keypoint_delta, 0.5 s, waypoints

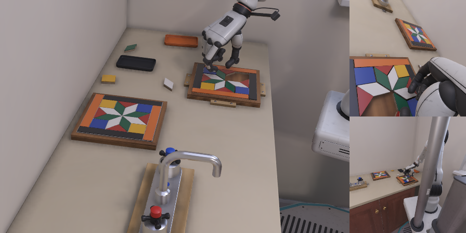R 208 729 1450, 1 100 1, -81 1 -58, 20, tips 24 38 155, 24 96 157, 9 62 105, -14 58 93, -30 56 84. Base. Camera 768, 4 54 84, 100 -7 0

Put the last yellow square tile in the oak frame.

R414479470500487569452494546t497483521i497518521m499500501r500500499l500500501 B500500500
